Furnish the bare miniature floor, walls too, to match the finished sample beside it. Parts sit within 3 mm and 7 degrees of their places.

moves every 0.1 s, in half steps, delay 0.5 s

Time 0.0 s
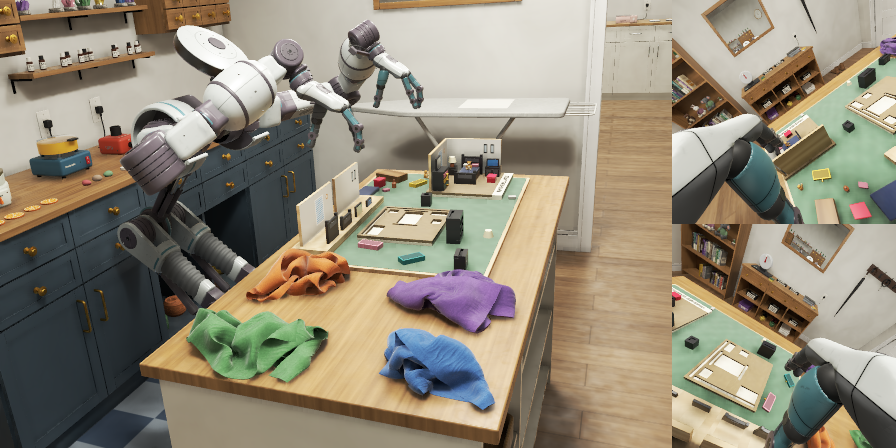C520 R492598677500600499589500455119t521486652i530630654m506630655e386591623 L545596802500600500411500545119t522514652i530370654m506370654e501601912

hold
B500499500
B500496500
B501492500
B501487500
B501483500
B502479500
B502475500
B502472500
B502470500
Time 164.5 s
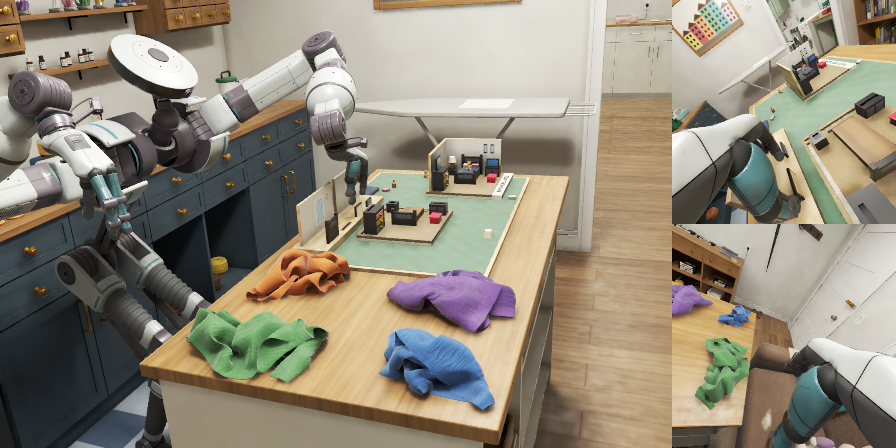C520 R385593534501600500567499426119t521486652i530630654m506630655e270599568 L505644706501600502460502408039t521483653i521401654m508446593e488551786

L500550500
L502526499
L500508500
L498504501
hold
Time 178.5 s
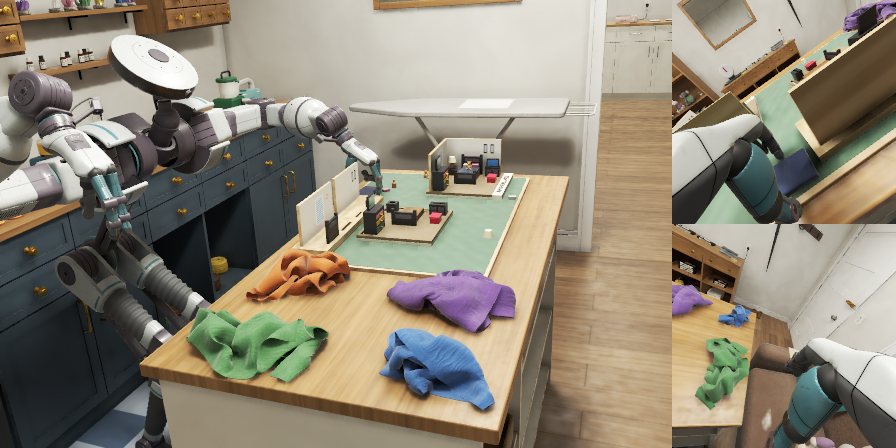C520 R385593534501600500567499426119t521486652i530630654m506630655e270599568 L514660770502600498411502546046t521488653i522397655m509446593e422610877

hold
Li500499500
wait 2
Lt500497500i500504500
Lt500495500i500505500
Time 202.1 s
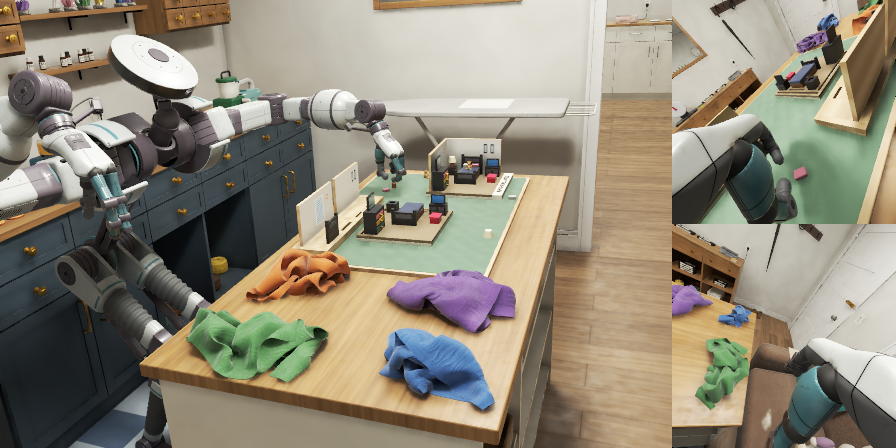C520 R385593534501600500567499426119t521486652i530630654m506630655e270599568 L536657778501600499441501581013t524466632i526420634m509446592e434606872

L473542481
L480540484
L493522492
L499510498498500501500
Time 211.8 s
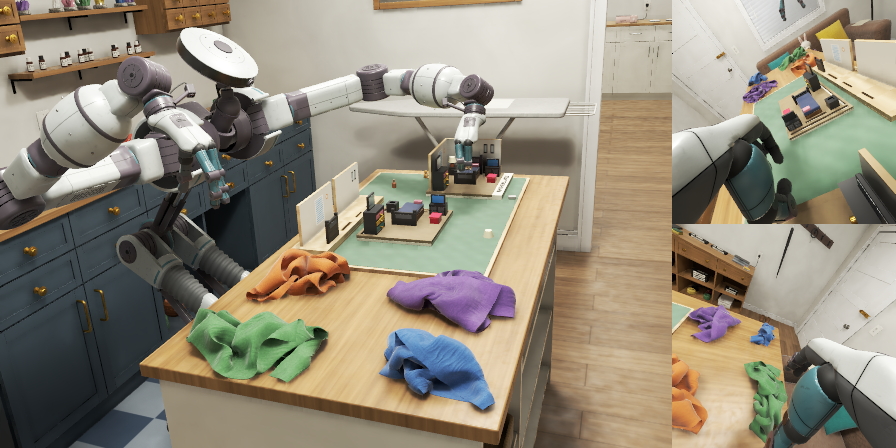C520 R425593570501600500567499426119t521486652i530630654m506630655e310599604 L591639738497600501529500596014t524467633i526418635m509446593e531584846

B509521500
B507518500
B505514500
B504509500
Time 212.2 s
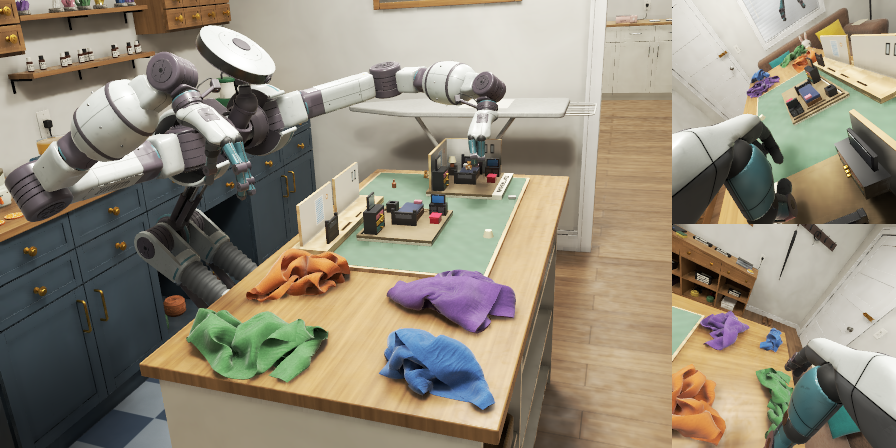C520 R436593580501600499567499426119t521486652i530630654m506630655e322599614 L602639748497600501529500596014t524467633i526418635m509446593e543584856

B502505500
hold
hold
hold
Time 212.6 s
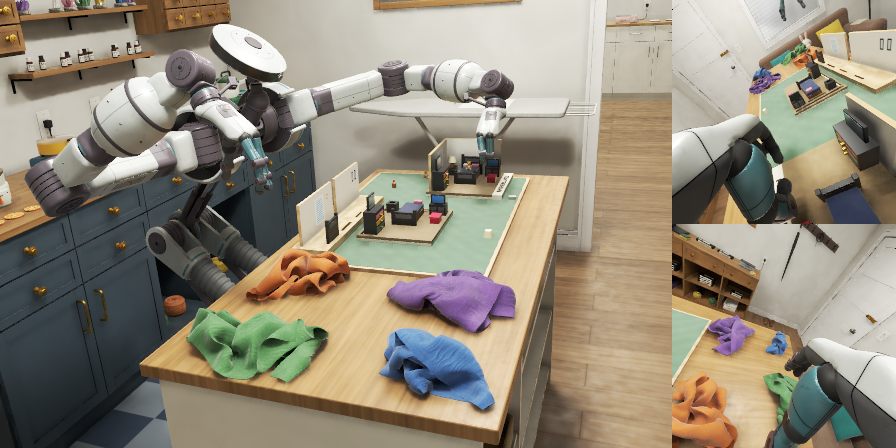C520 R444593587501600499567499426119t521486652i530630654m506630655e329599621 L610639755497600501529500596014t524467633i526418635m509446593e550584863

hold
hold
L503500494499484498500
L506502485499468498500
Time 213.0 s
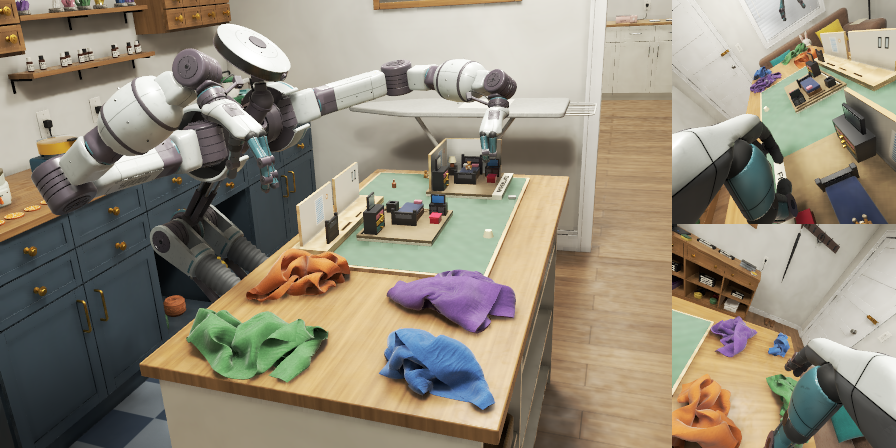C520 R446593589501600499567499426119t521486652i530630654m506630655e331599623 L612639756497600501529500596014t524467633i526418635m509446593e552584865

L505506481500450496500e485482527
L507512480499436494500e481472531
L507514480499430494500e478466531
L505514481499432494500e482458517
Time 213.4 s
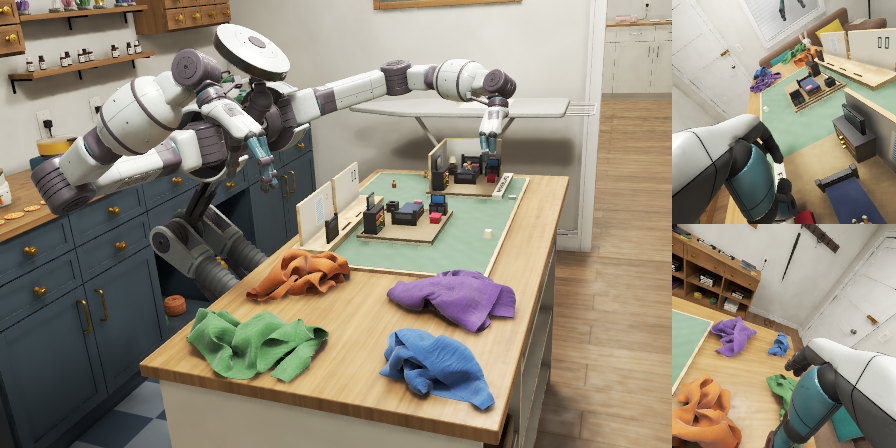C520 R446593588501600500567499426119t521486652i530630654m506630655e331599623 L612639756498600501528500596014t524467633i526418635m509446593e552584865

L506512483501436493500
L505510484501438493500e493464495
L504510486502440495500e501490493
L506510485503438494500e511518487
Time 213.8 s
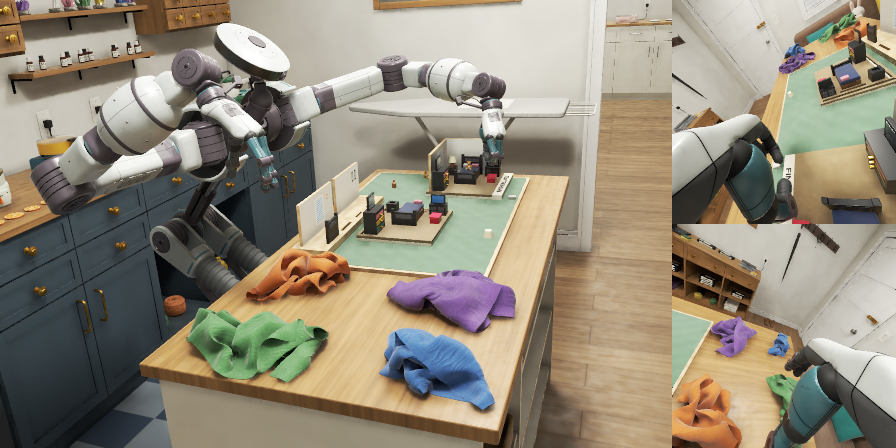C520 R446593589501600500567499426119t521486652i530630654m506630655e331599623 L614641752500600500490500599014t524467633i526418635m509446593e549580869

L507510484503436494500e520534478
L506512483505430493500e524528464
L508512482506424494500e526502440
L507512480507422496500e529484415
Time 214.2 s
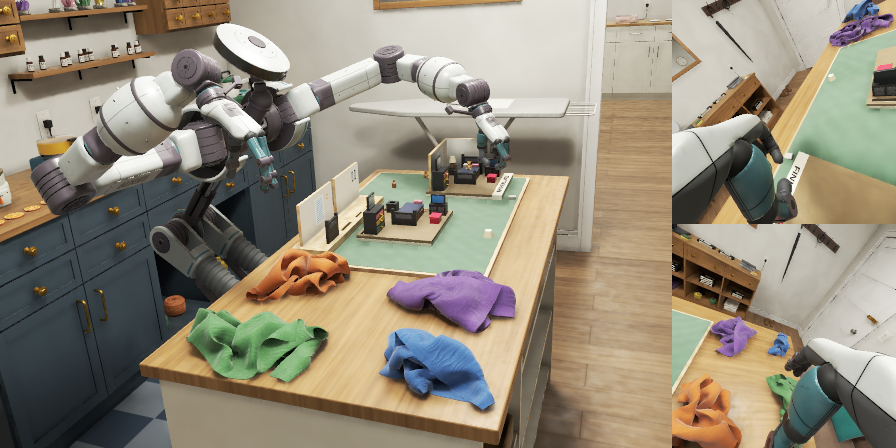C520 R446593588501600500567499426119t521486652i530630654m506630655e331599623 L615644749503600502446500584014t524467633i526418635m509446593e547572870

L509510479509422495500e528478402
L508512482510420497500e527480389
L508512482511420499500e524486383
L510512481512420500500e521492376
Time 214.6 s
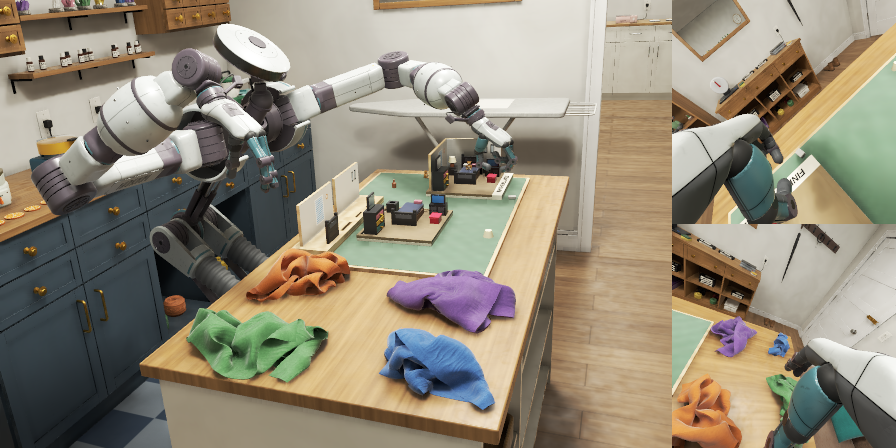C520 R446593589501600499567499426119t521486652i530630654m506630655e331599623 L616646746504600506413500550014t524467633i526418635m509446593e550577866

L510514481510420501500e517500374
L510514481510420501500e511504375
L510512481511420503500e504508379
L510514481510422506500e502526384
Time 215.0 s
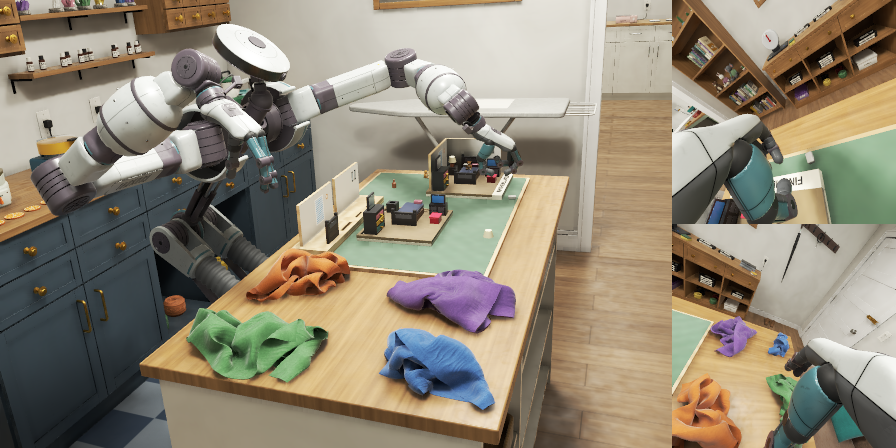C520 R446593588501600499567499426119t521486652i530630654m506630655e331599623 L618648742500599511400500495014t524467633i526418635m509446593e556574847

L510516481508422507500e497528383
L511520483508422507500e491530381
L510516481507424505500e488538388
L509516483505434504500e488542404
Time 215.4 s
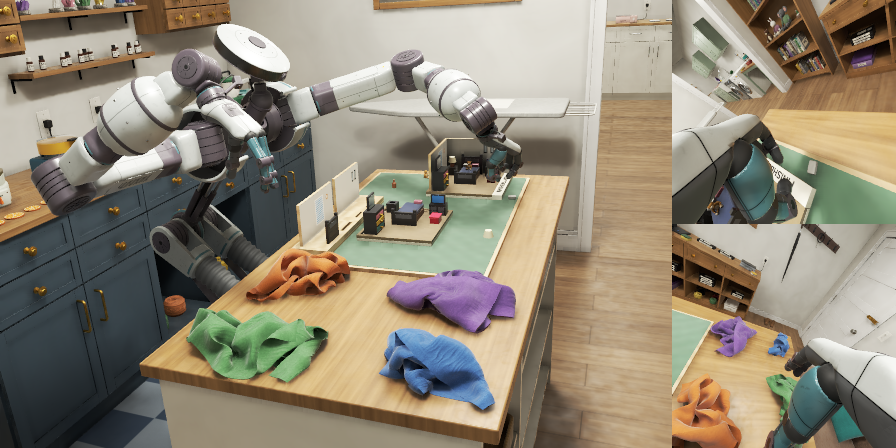C520 R446593588501600499567499426119t521486652i530630654m506630655e331599623 L619651739491599514419501441014t524467633i526418635m509446593e559573823

L508516486503448505500e480526415
L505514493502464503500e482512430
L502510495503480501500e487510459
L501504497502492499500e493500483
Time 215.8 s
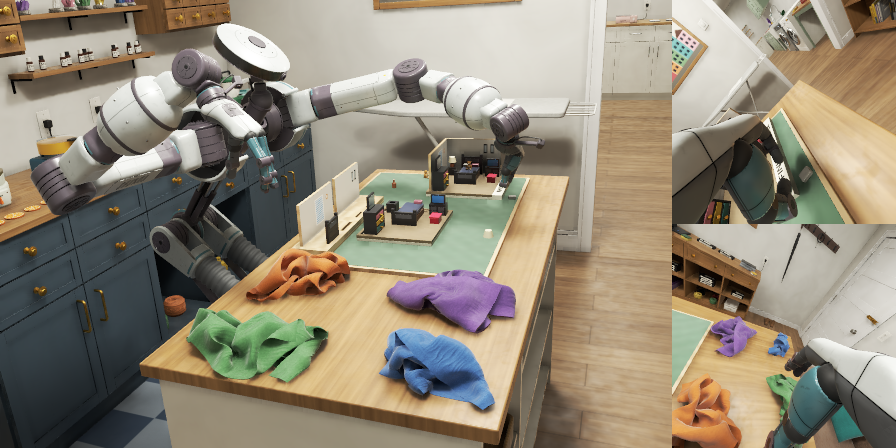C520 R446593589501600499567499426119t521486652i530630654m506630655e331599623 L621654735479597509464501407014t524467633i526418635m509446593e559579799

L500506500500498500500e500504496
L501504502e501502502
hold
hold
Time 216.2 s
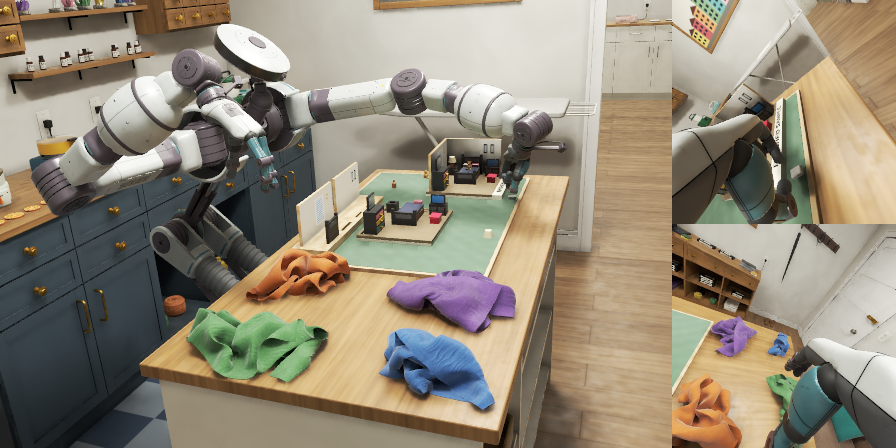C520 R446593588501600499567499426119t521486652i530630654m506630655e331599623 L622657732474597503498502400014t524467633i526418635m509446593e555585781

hold
hold
L506518499500512500500
L512534500500520500500
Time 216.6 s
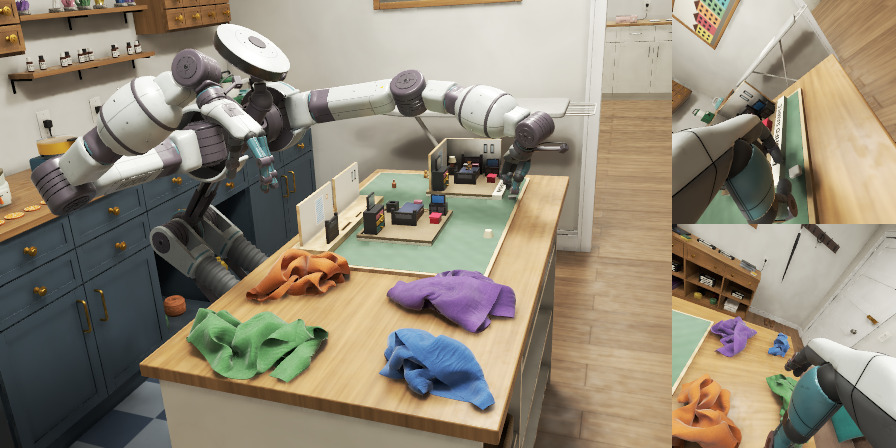C520 R446593588501600500567499426119t521486652i530630654m506630655e331599623 L622658732474597502500502400014t524467633i526418635m509446593e555585779

L509534500502516499500
L504518500
L500506500
L498502501
L500502500
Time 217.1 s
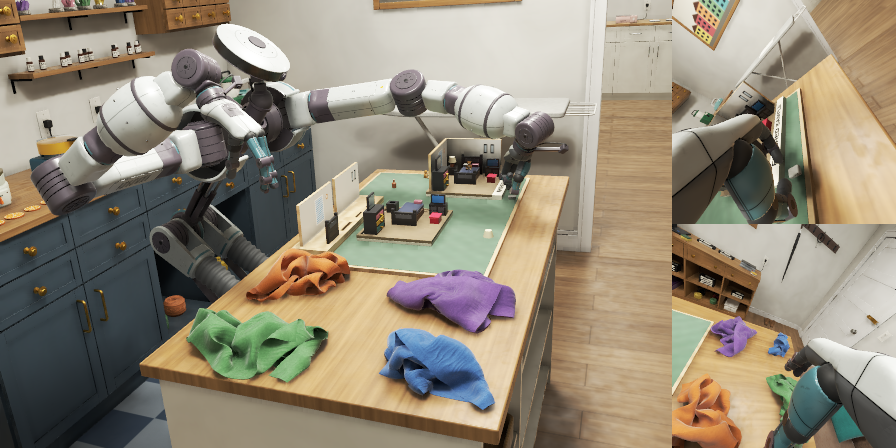C520 R446593588501600500567499426119t521486652i530630654m506630655e331599623 L623659732474597503497502400014t524467633i526418635m509446593e555586779

hold
Li500499500
hold
Lt500498500i500502500
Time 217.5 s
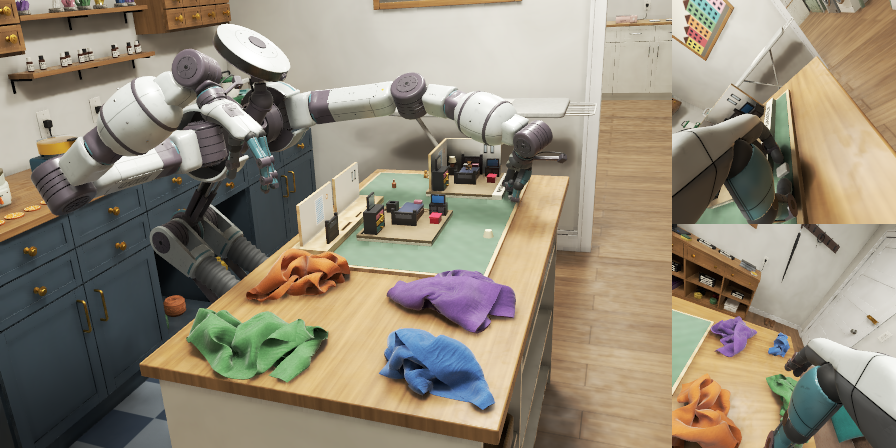C520 R446593588501600500567499426119t521486652i530630654m506630655e331599623 L624664732475597506490503401014t524467633i526418635m509446593e555588779

Lt500495500i501505500
hold
L500502500i501505500
Li500505500
Lt500499500
Lt500498500i501505500
Lt500497500i501505500
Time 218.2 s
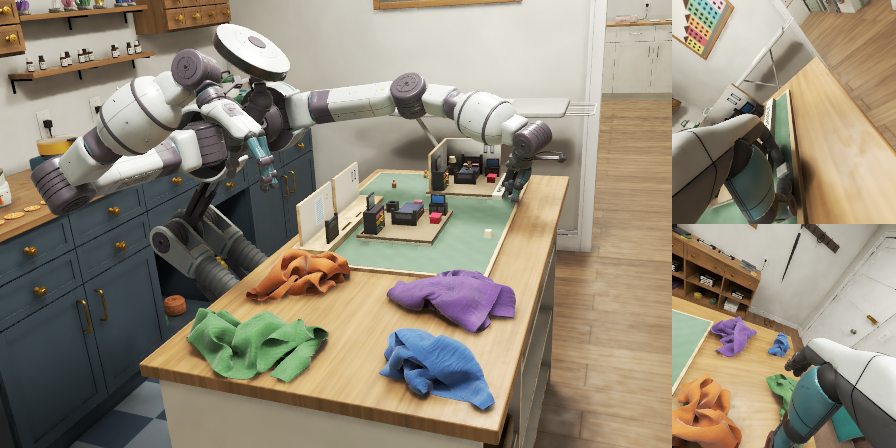C520 R446593589501600500567499426119t521486652i530630654m506630655e331599623 L624664732475597506490503401012t524465633i526419635m509446593e555588779

Lt500496500
Lt500500499i500501500
Lt500498498i500502498m500500498
Li500503498m500501496
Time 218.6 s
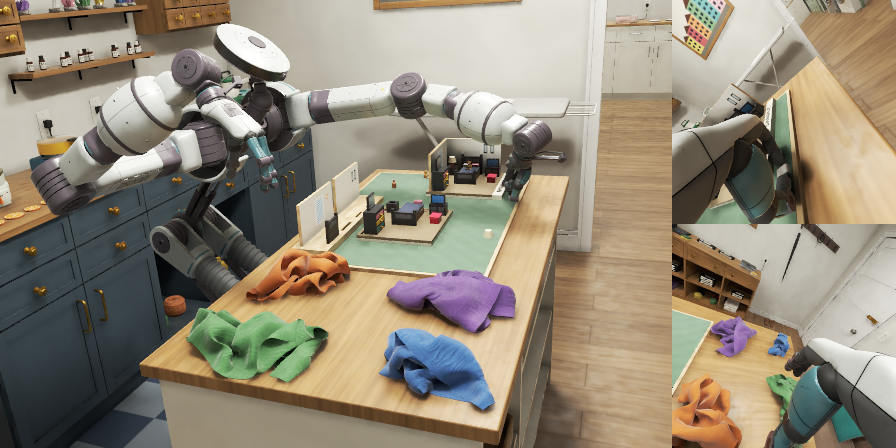C520 R446593589501600500567499426119t521486652i530630654m506630655e331599623 L624664732475597506490503401006t524461633i526424635m509446593e555588779

L499500498t500496499i500504499
L497482499m500500496
L492462498t500498499i500503499m500500496
L470448491498502501500t500499500i500502499m500500496e499450519
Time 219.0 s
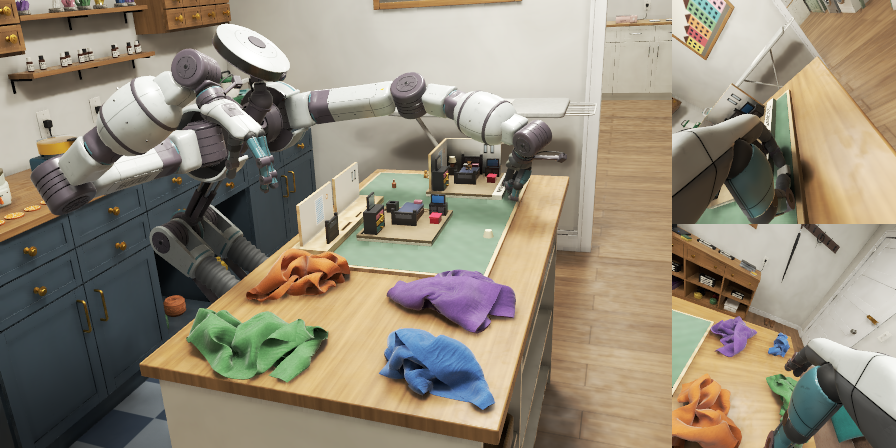C520 R446593589501600500567499426119t521486652i530630654m506630655e331599623 L624664732475597505490503401003t524460634i527426636m509446593e555588779

L442446482498504501500m500499497
L415452474500506500500
L393466468501508502500m500499500
L384474464501510502500t501497499i501503499e491444525
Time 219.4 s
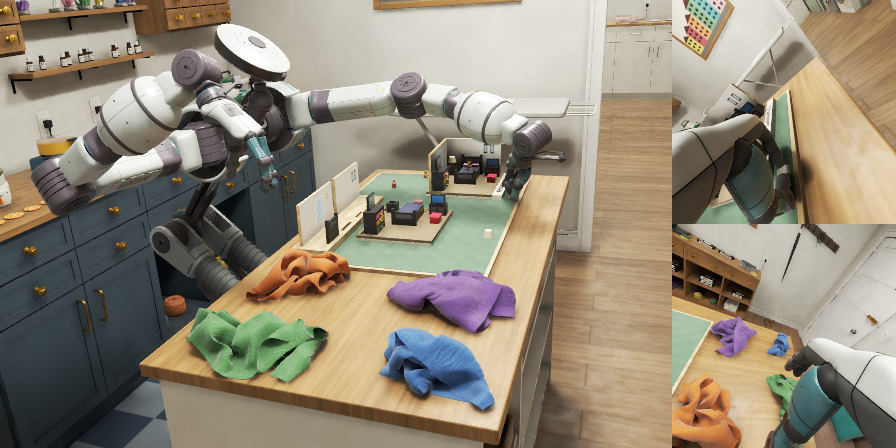C520 R446593588501600500567499426119t521486652i530630654m506630655e331599623 L624663732475597506490503401002t524459633i527427635m509447589e555587779

L381478463501510502500t501496499e486446517
L378480462501512502500m500500499
L378480462499512503500t500496498i500504498m500500498
L378480462499512503500m500500497e485466490
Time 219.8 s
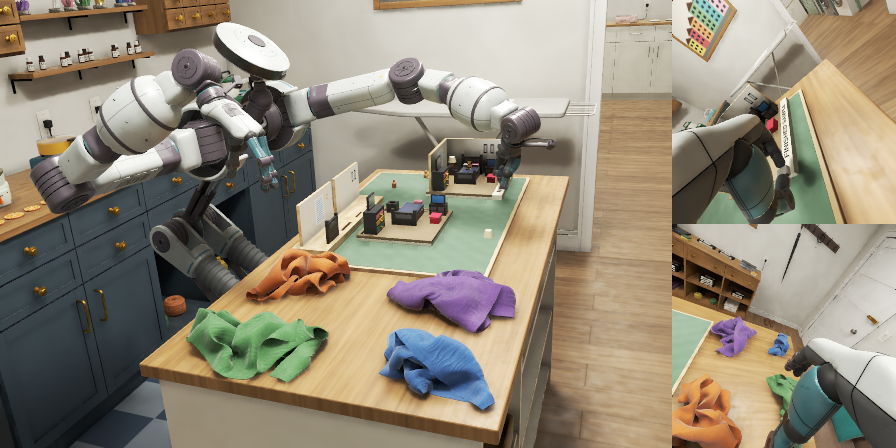C520 R446593589501600500567499426119t521486652i530630654m506630655e331598623 L613652728476597506487503401003t524460633i527427635m509445584e555575786

L380482461501510502500e469444474
L382482460501510502500m500500498e464442465
L388482464499508503500e471458468
L400488469499508503500e480478472
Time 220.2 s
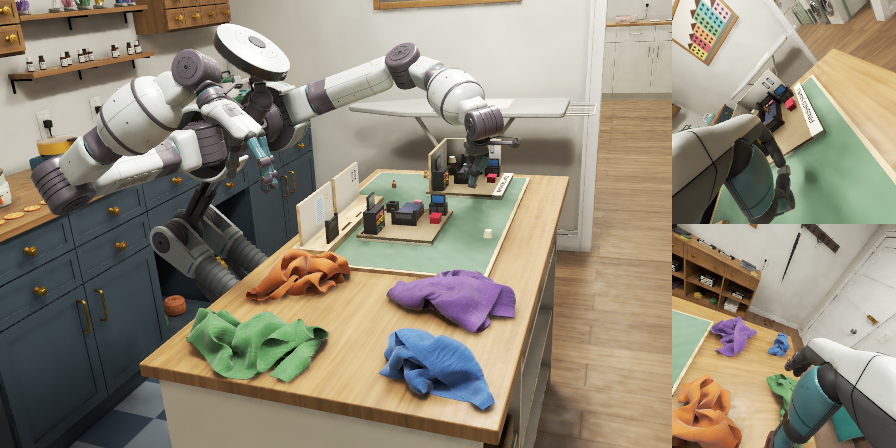C520 R446593588501600500567499426119t521486652i530630654m506630655e331599623 L588648721477597508479503402003t524459633i527427636m509445585e553564790

L416496473e484488472
L436508479501504502500e490498474
L455520484e495506478
L475522491t501497499e500510488
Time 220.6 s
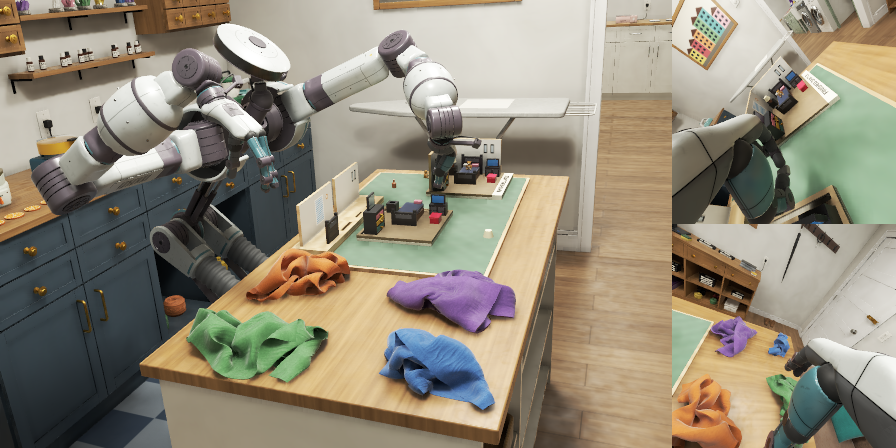C520 R446593588501600500567499426119t521486652i530630654m506630655e331599623 L563644714478597510471503404002t524459633i527427636m509445582e547554786

L491516496499500503500t501498500i501503499m500500501e502508495
L497508499m500500502
Lt500498500m500500503
L500502500
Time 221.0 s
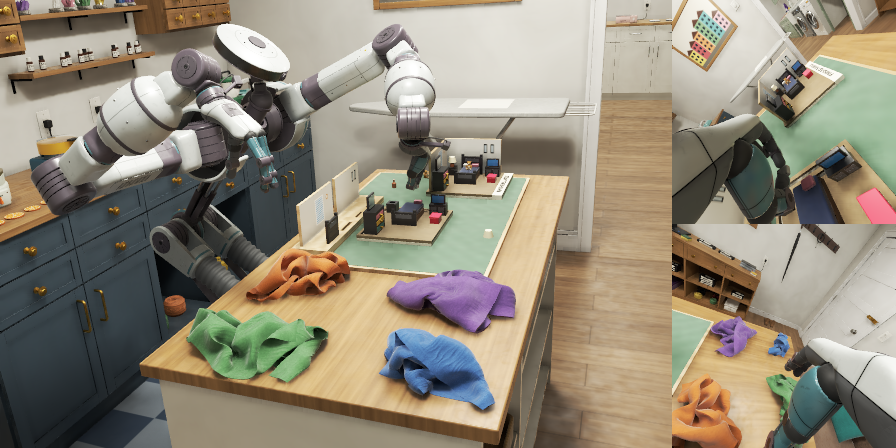C520 R446593589501600500567499426119t521486652i530630654m506630655e331599623 L543643708478597511467504406002t524459633i527427636m509445581e543550779

hold
hold
hold
hold
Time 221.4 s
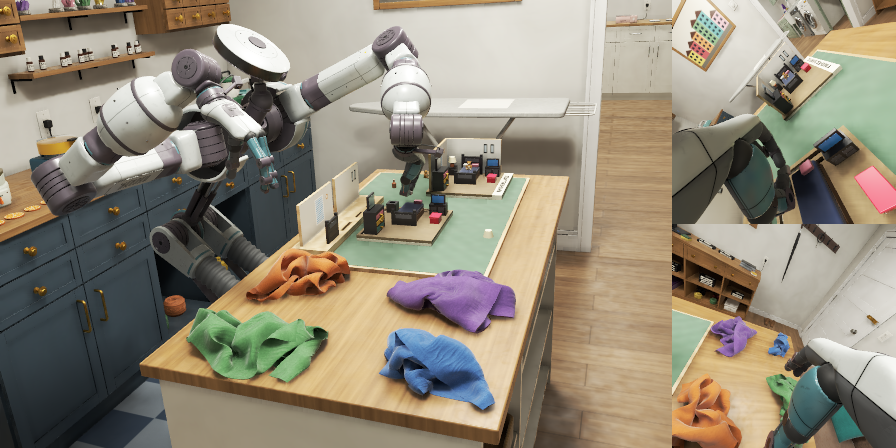C520 R446593588501600500567499426119t521486652i530630654m506630655e331599623 L541646707477597511466503406003t525459633i527427636m509445582e543551778

hold
hold
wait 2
L500510500499498498500
L500522500497494499500
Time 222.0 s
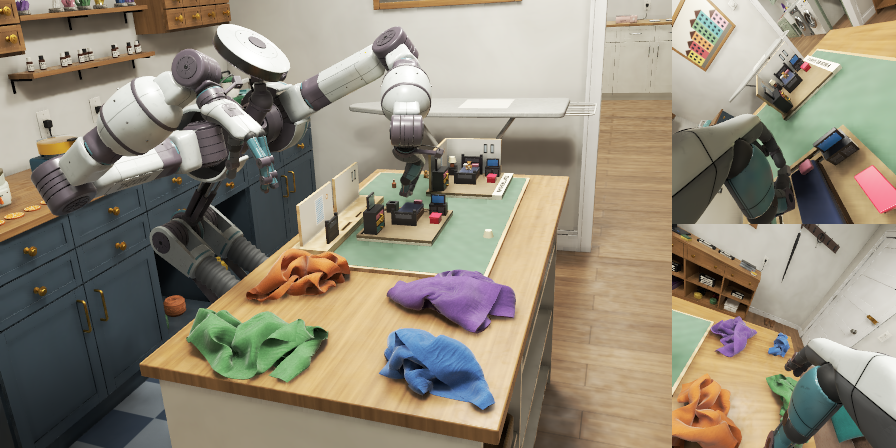C520 R446593588501600500567499426119t521486652i530630654m506630655e331599623 L541647707477597511467503406003t524460634i527427636m509445584e544552778

L500526500497496499500
L503520501
L500514500
L500512500
L500508500
L500504500
L500502500
